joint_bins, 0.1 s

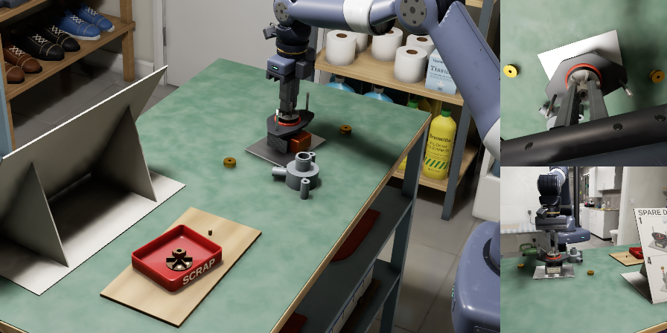R joints 27 58 46 0 76 -7, 606 -279 112, 0 0 -100, -34 -94 0, 15. Torso joints 527. Camera 159 1270 969, 27 -80 -54, -94 -34 3

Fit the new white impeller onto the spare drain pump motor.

128 129 129 128 127 128 0 128
